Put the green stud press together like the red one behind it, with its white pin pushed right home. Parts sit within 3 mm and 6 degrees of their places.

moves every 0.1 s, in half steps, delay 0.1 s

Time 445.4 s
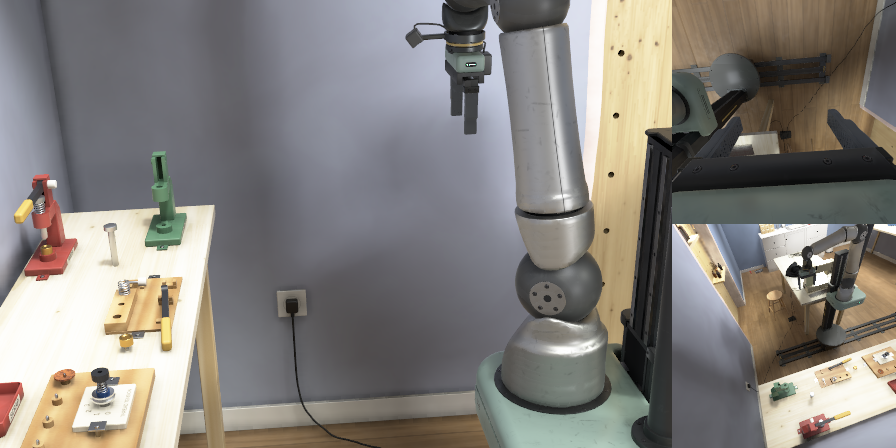C522 R552615634500600500494500600110e560549544

hold
B500498500
B500492500
B500483500
B500474501
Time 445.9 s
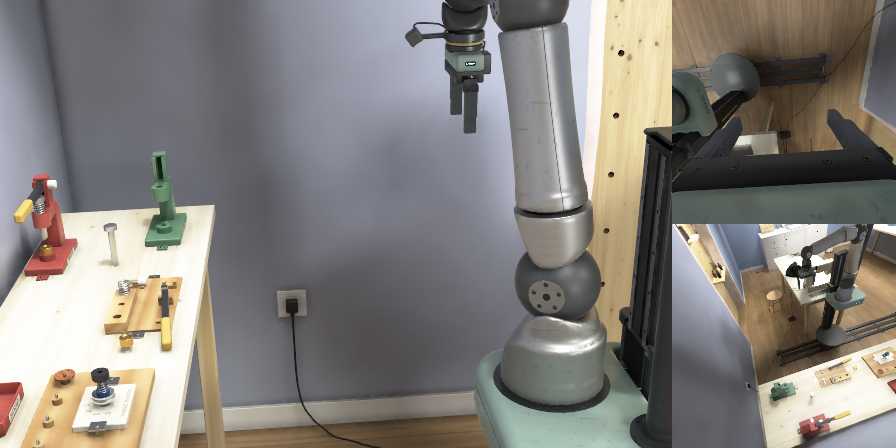C522 R552615636500600500494500600110e560548545

B500466501
B500459501
B499453501
B499448501
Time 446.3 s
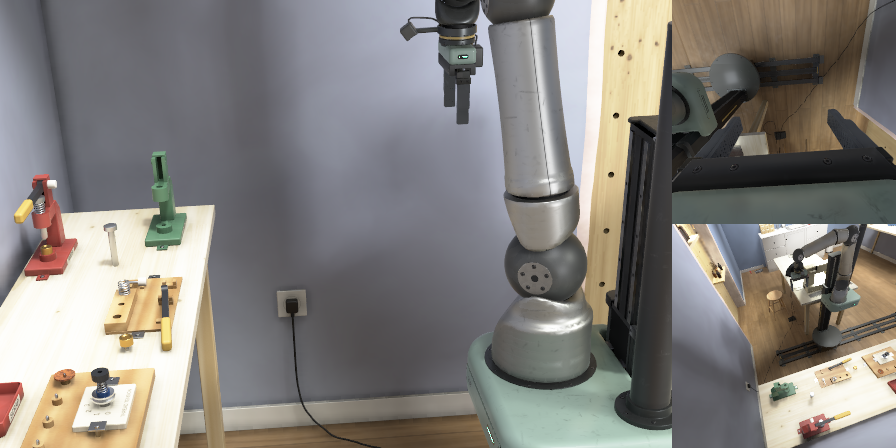C522 R551615652500600500494500600110e559548560

B500442501
B500438501
B499435501
B499433501
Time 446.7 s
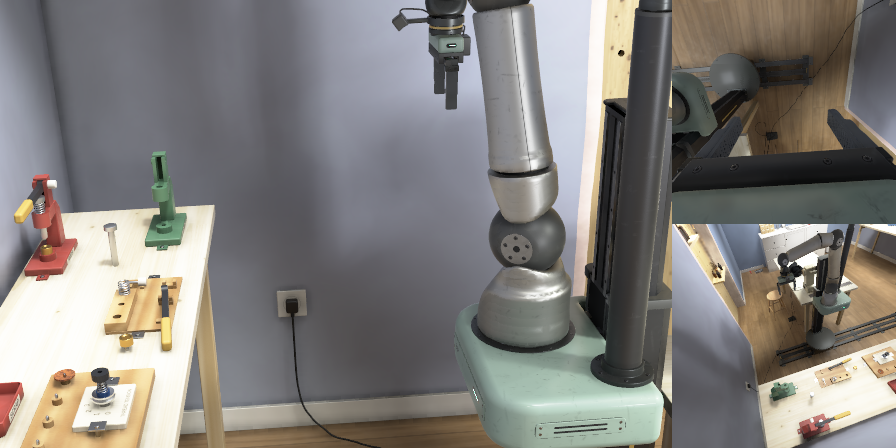C522 R549615679500600500493500600110e558548585

B500431502
B499431502
B498432501
B499435501
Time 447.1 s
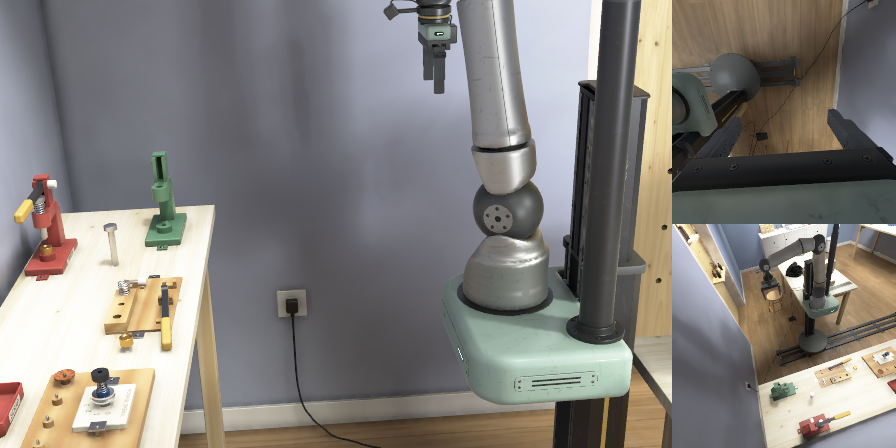C522 R547615709500600500493500600110e556549615

B500438501
B499441501
B498445501
B499451501
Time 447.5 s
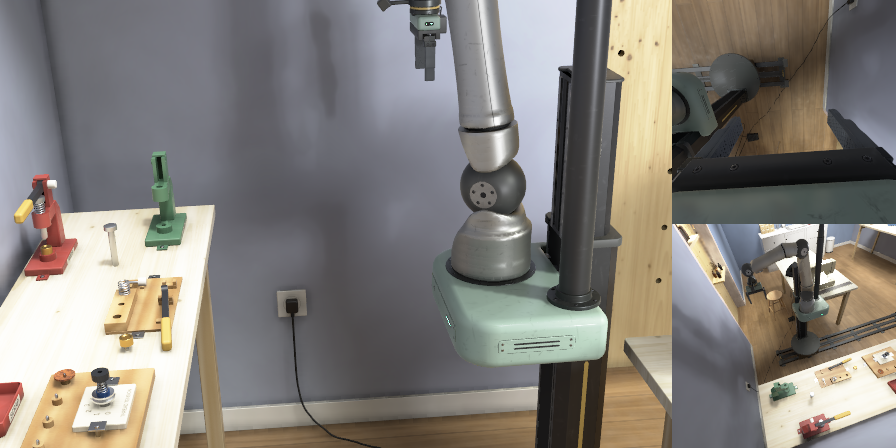C522 R545615736500600500492500600110e554549643

B500458501
B499465501
B499473501
B500480500
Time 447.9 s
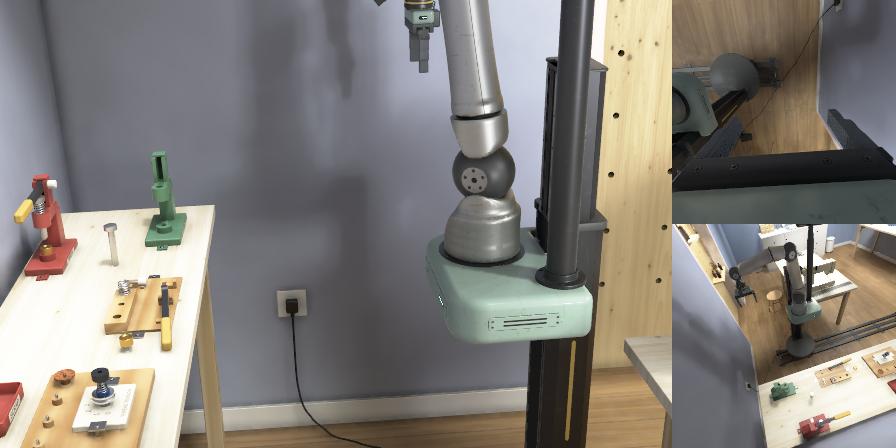C522 R543615754500600500492500600110e553549663

B500489500
hold
hold
hold
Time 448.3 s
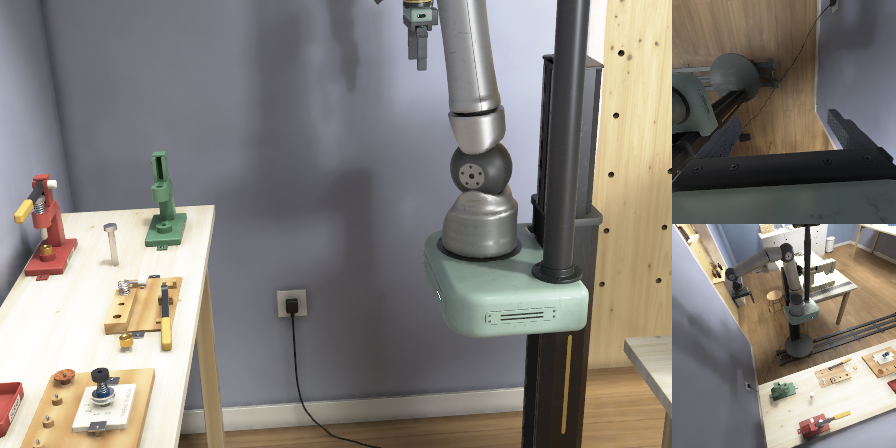C522 R543615758500600500492500600110e553549668

hold
hold
R484508482500496503460
R465516461496494505460
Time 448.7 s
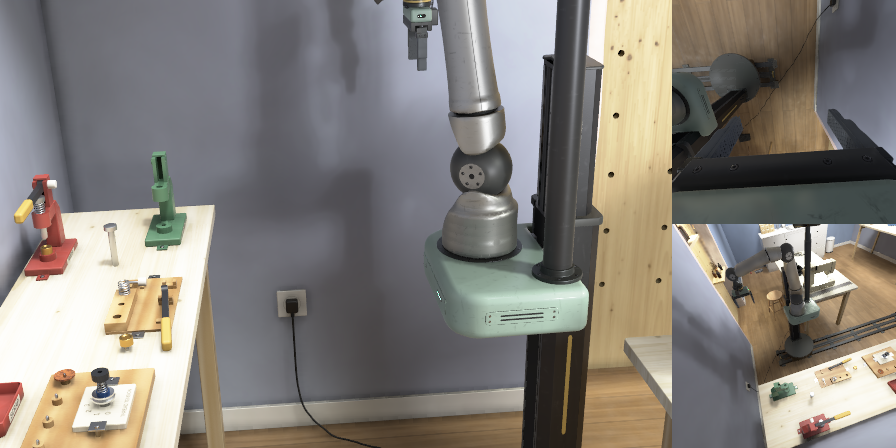C522 R543615758500600500492500600109e553548668

R447522440493490507460
R434530429493486510472
R429532423493486510500
R427530420491486511500
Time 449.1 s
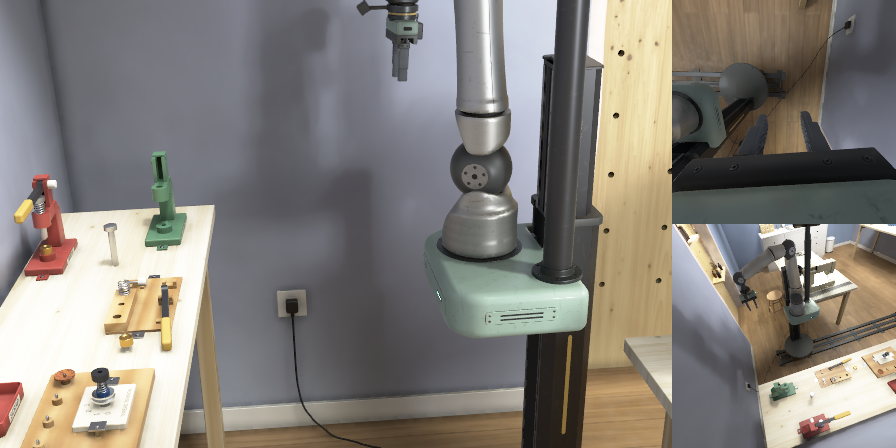C522 R530621744494600495483504598042e561547663

R427530420491486511500
R428532421492486513500
R427532420492486513500
R427530420491486511500
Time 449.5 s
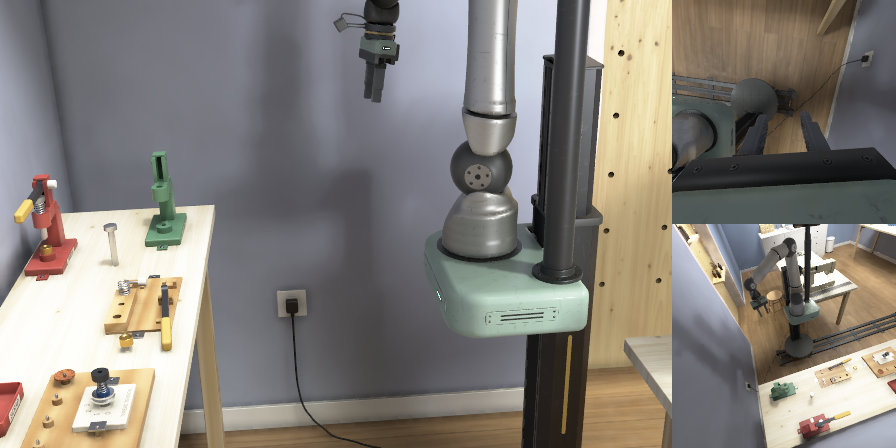C522 R514628726486598488472508596042e568547659

R429530418493486510500
R427532420494486512500
R428530421492486513500
R428530421491486511500
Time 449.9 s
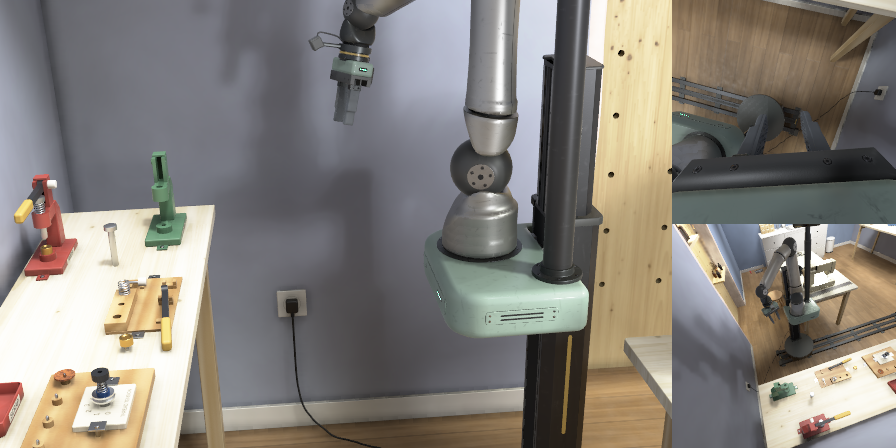C522 R497635708480596481461510592042e569547659

R428532421491486511500
R428532421491486511500
R430534420492486513500
R428536421494486512500
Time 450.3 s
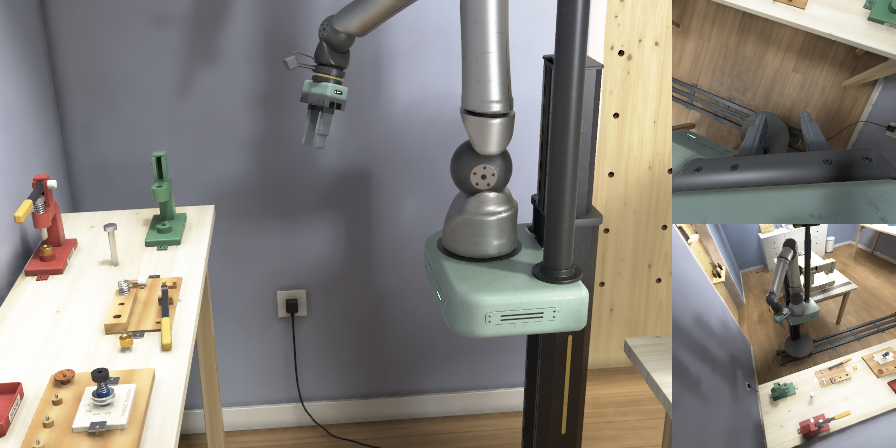C522 R481642690474593472450512586042e563547659

R429536423494486512500
R429536423491486511500
R432538423491488511500
R429540423492488513500
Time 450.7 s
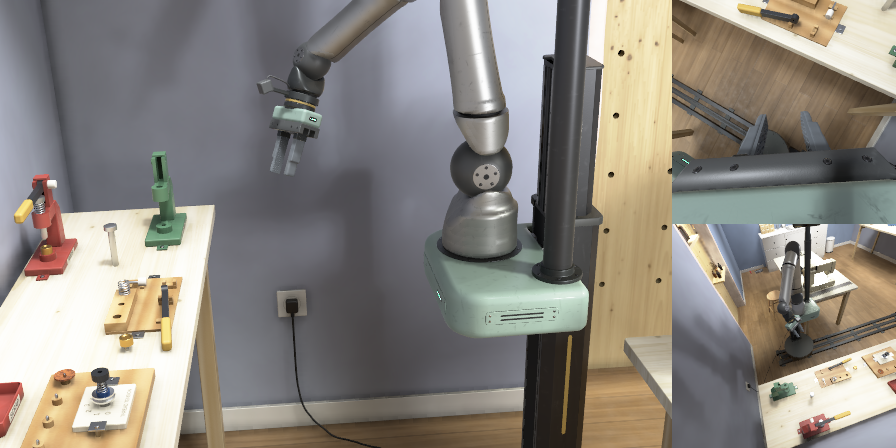C522 R466650672470588464440512579042e551548658

R430542424494486512500
R430542424494486512500
R430542424492486513500
R432542426492486513500
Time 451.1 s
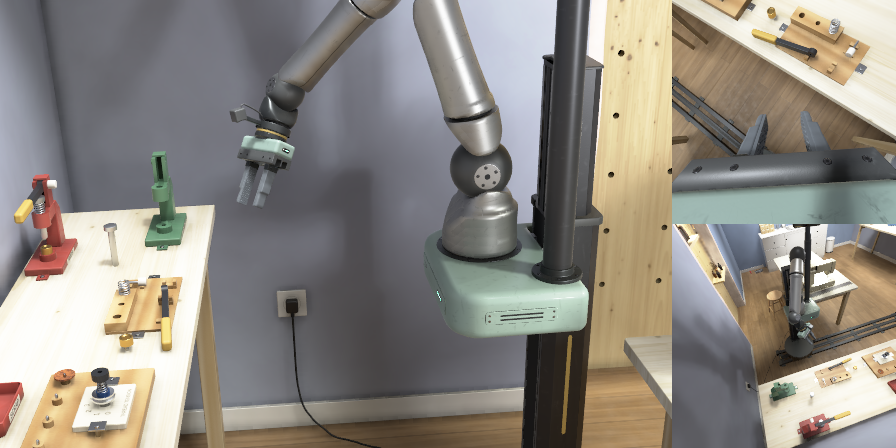C522 R450660655467584456431511572042e536551655

R430544427493488510500
R429542426493488510500
R430542424492486513500
R430542424492486513500e427544481
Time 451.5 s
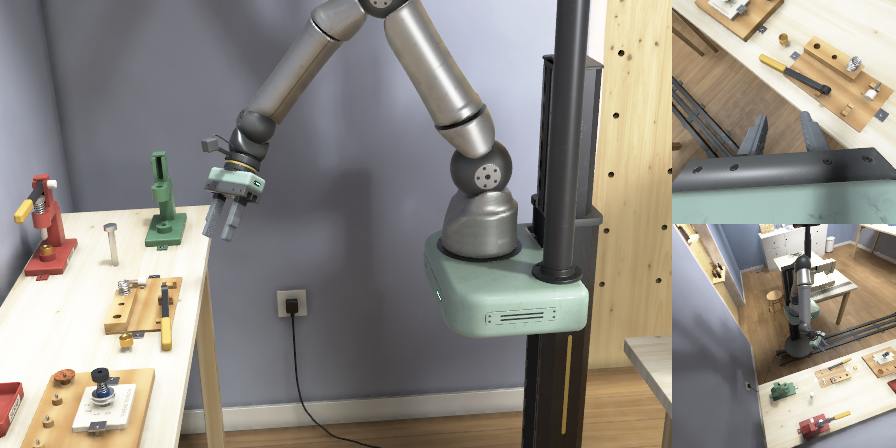C522 R435670638466578448424509564042e519558653

R430544424492486513500
R430544424492486513500
R430542427494488512500
R430542424494488512500
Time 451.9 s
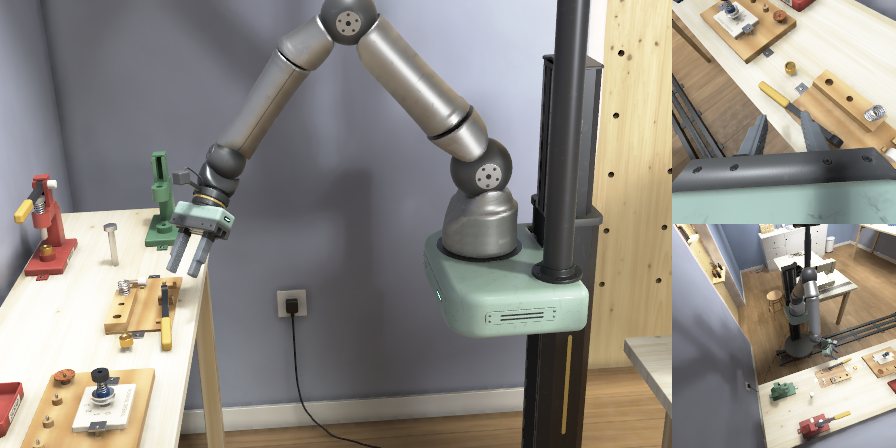C522 R421679621465572440417505555042e503568649

R432542426491486511500
R435540431493486510500
R447532444494490509500
R461522459496494508500
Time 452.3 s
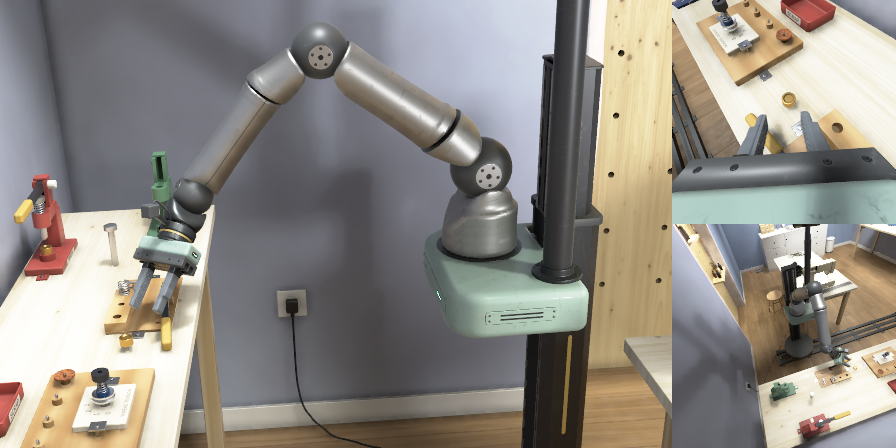C522 R407689605467566433411502546042e490582645

R477512482
hold
hold
hold
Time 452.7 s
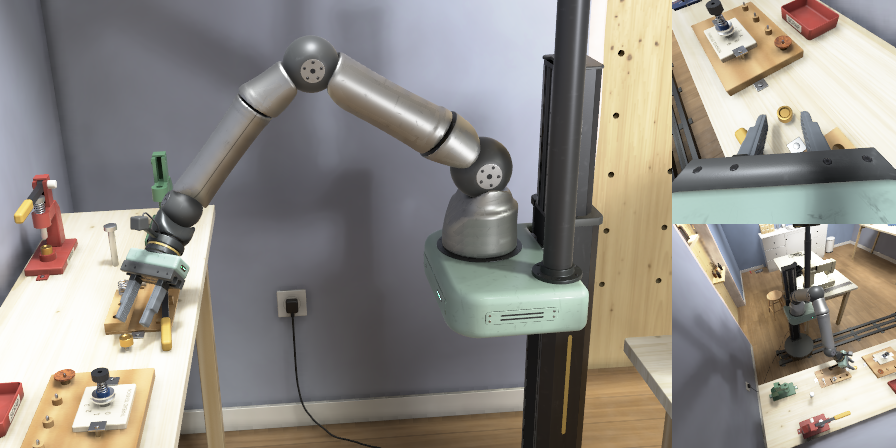C522 R403691601466565432410500545042e486588644

hold
R493514487498498501500
R488526477
R486528473
R489520478
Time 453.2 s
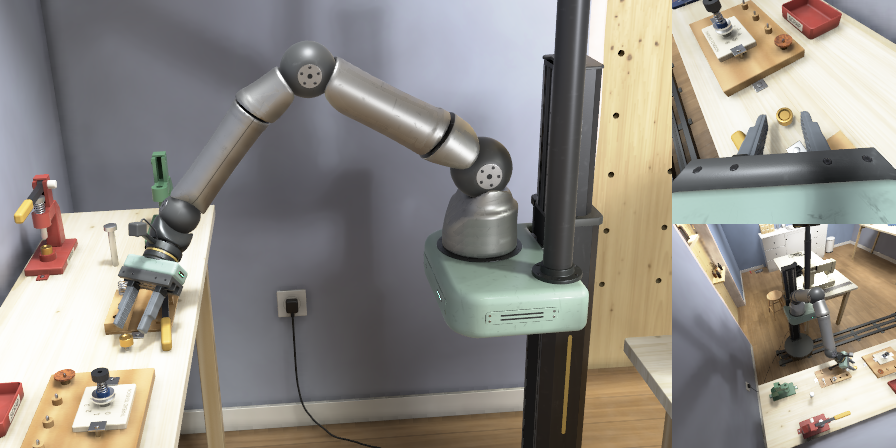C522 R401694599467564431410500544042e484591643

R493510487
R498504497
hold
R501500502500500500473
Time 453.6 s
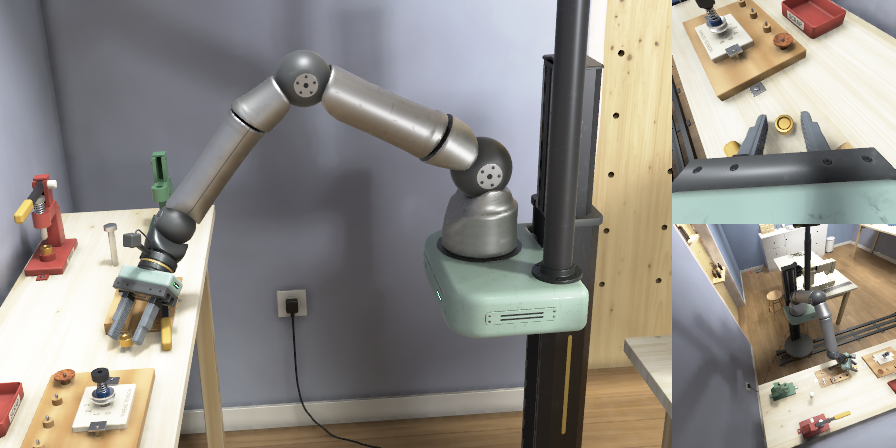C522 R400696596466564431410500544042e482594642

hold
R500500500
hold
R500496500
R500478503500500500490
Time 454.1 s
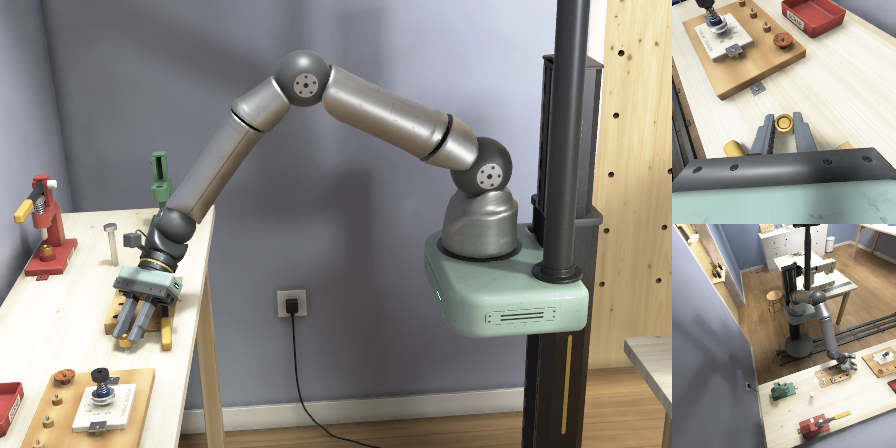C522 R400697596466564431410500544023e482594642

R501460512500502500500e518472497
R502454543500508500500e524462510
R501454573500514500500e526458526
R501452593500518500500
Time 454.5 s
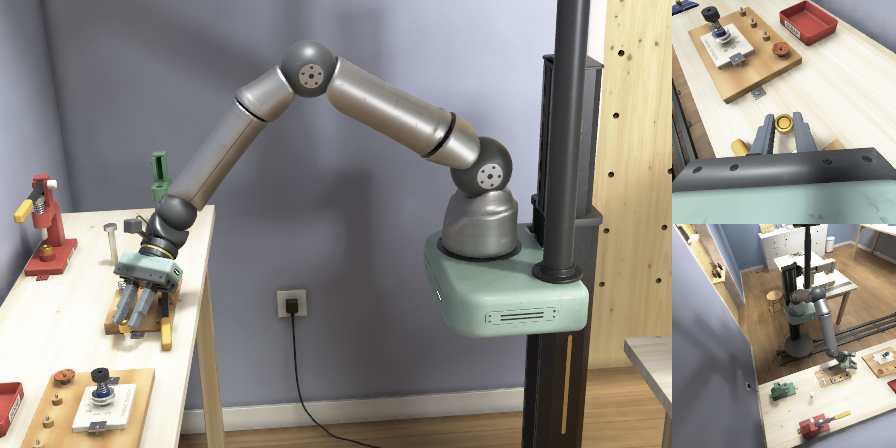C522 R400690600464564432411500546023e486588643

R503454596500520500500
R502464602500520500500
R501474608500520500500
R503482609500522500500
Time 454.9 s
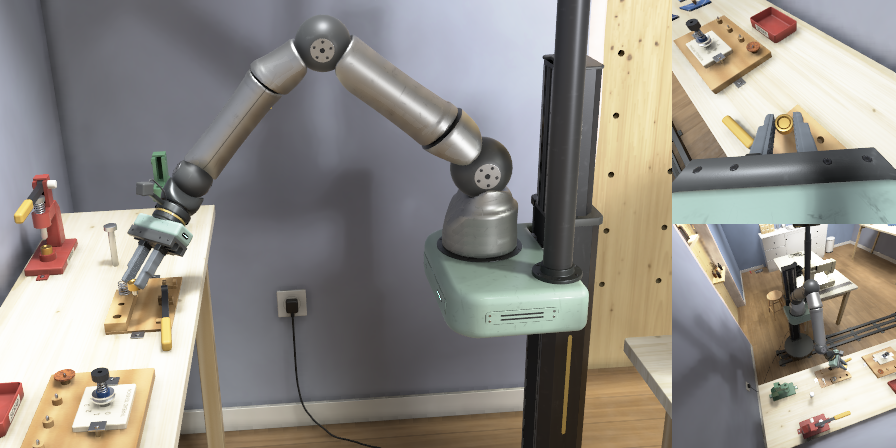C522 R401680622455564438419500559023e492579651

R503490609500522500500
R503498609500522500500e508494531
R503504609500522500500e504500529
R504508611500522500500e502504533
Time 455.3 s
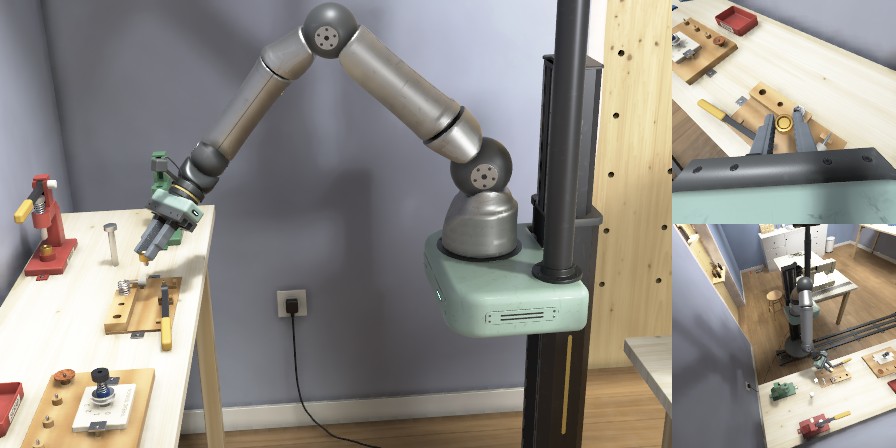C522 R401677646445564446430500572023e495576659

R502512612500522500500e499506536
R504514611500522500500
R503512609500522500500
R504510611500522500500
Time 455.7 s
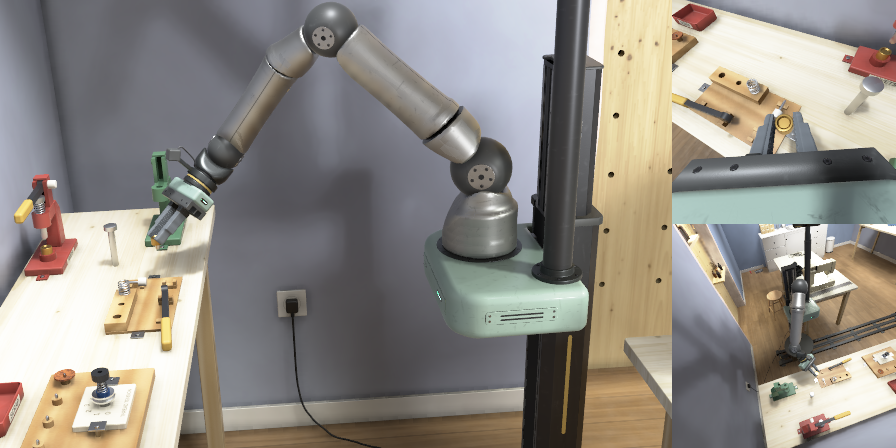C522 R402680671437564456443500582023e495577667

R504512611500522500500
R505512610500522500500
R504512611500522500500
R505512613502522499500
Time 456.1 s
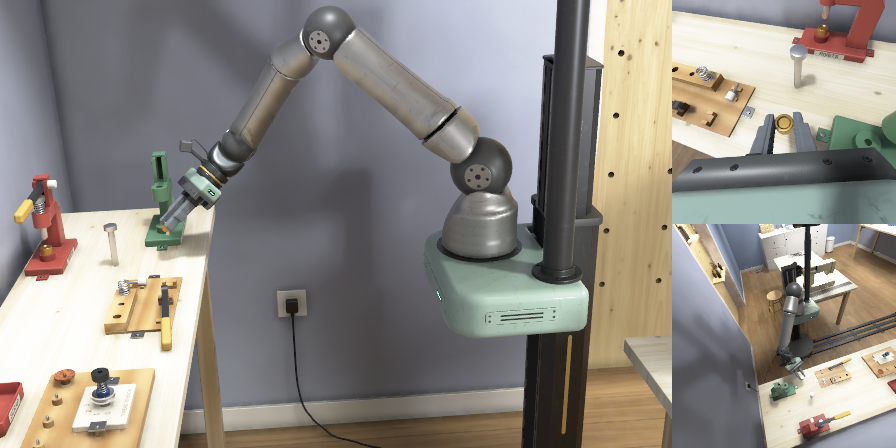C522 R403682695430564468458500591023e495580676

R501512608503520500500
R486512589501518502500
R466512566500516500500
R458512530
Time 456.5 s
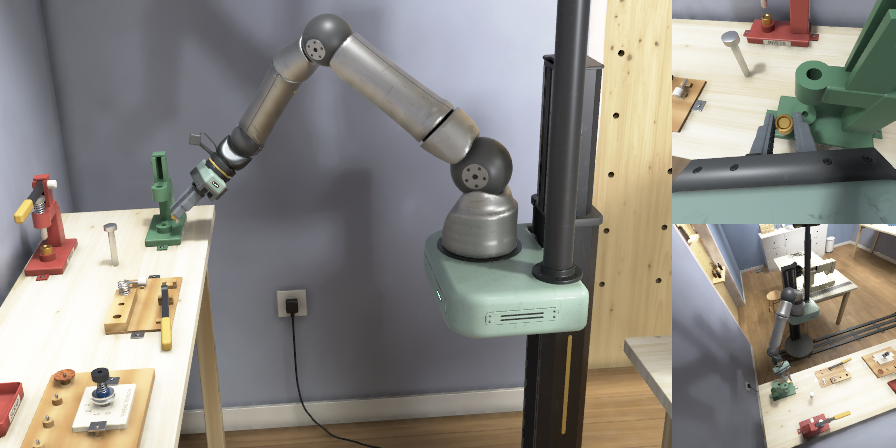C522 R402685719426564479472500596023e493586684

R460508502
R475502493
hold
hold
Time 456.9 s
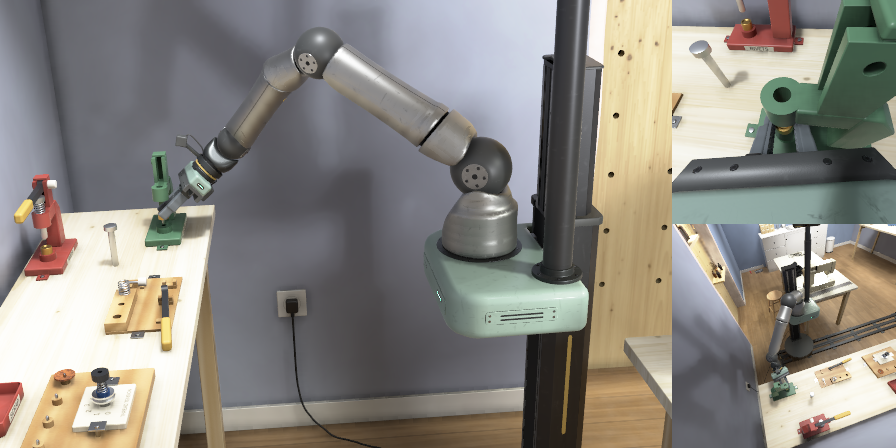C522 R395687722426565482476500597023e489591685

hold
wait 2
R500502500498500501500e495504496
R500506503
R498508504498500501500
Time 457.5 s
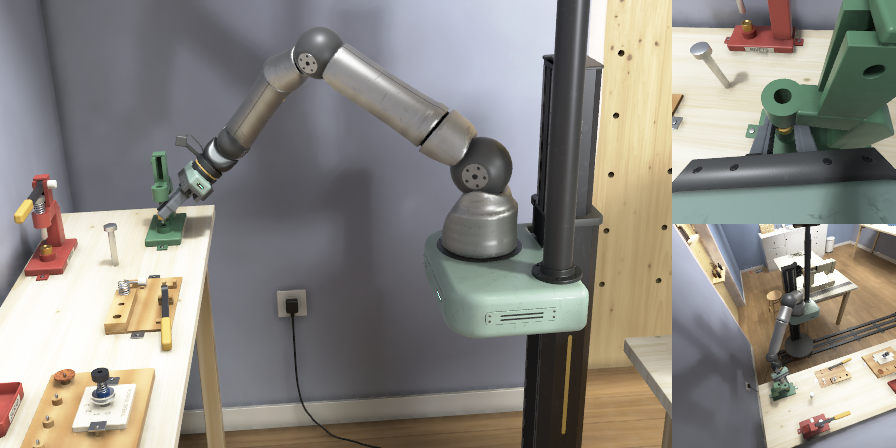C522 R395687722426564481476500597023e489592685

R499508506
R501508502
R500508500
R500508500
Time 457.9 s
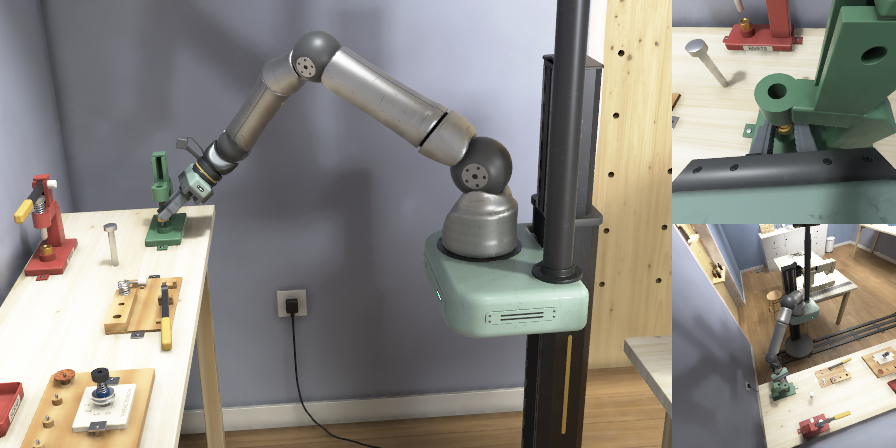C522 R394689723425564481476501597023e488593685

R500508500
R500508500
R500510500
R500508500
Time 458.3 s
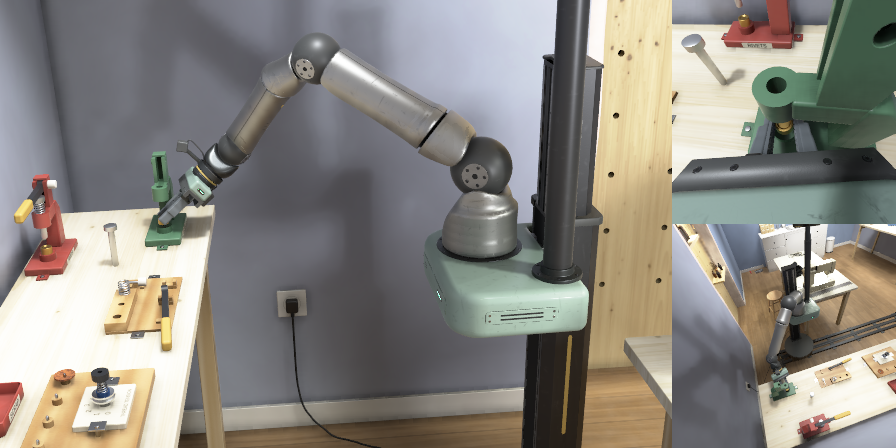C522 R394691723425564481476501597023e488594686

hold
hold
R500502500500500500510
hold
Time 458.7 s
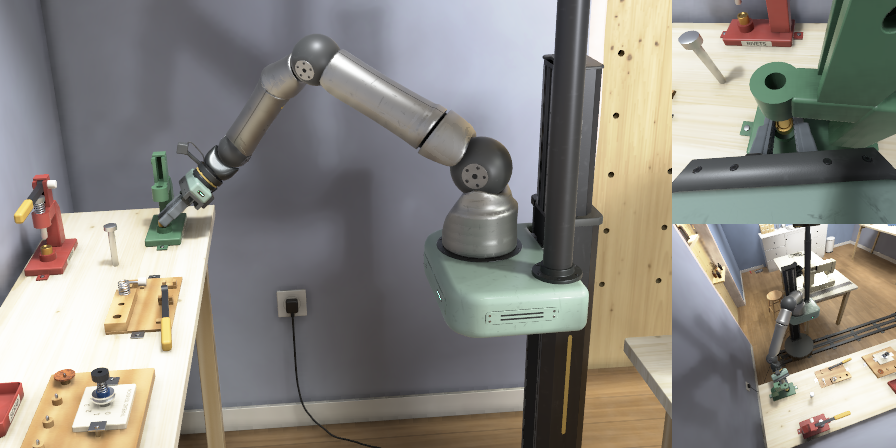C522 R394692723425564481476501597023e487595686

hold
hold
R508492501
R526478506
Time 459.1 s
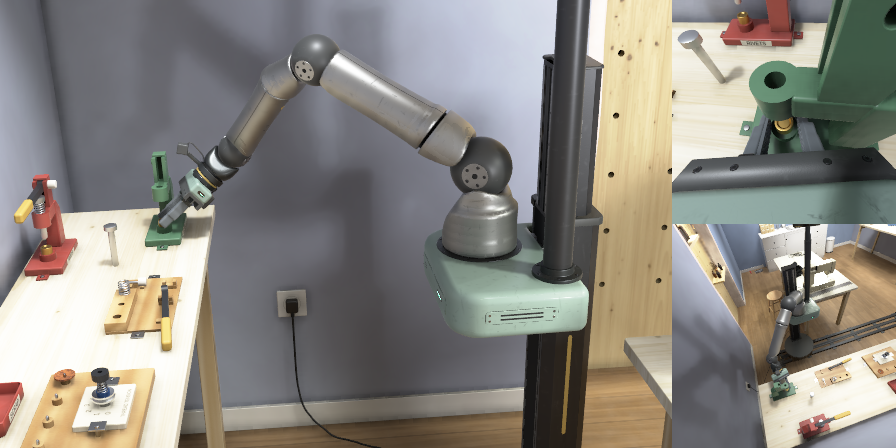C522 R394692723425564481476501597033e487595686

R540472491500498497500
R545476460504492492500
R539486427508486487500
R526494407508482484500
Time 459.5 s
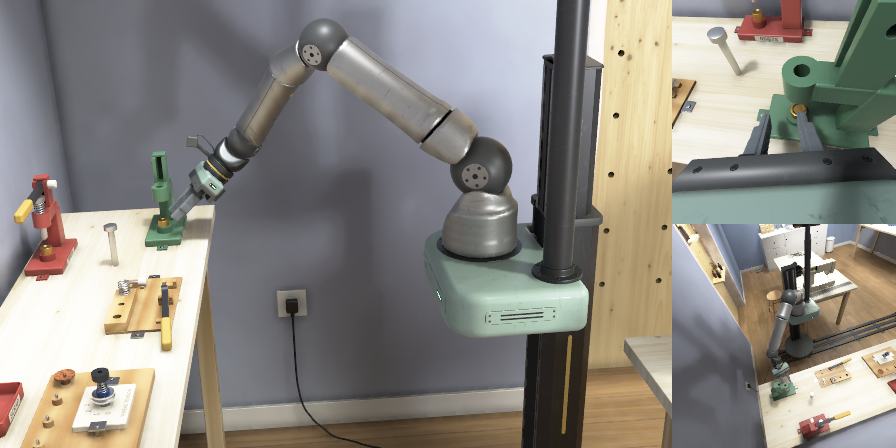C522 R403687717428567479472500596033e492587683

R512498397510482483508
R499500392510482483500
R489500392509480481500
R481500395509480481500e489500427
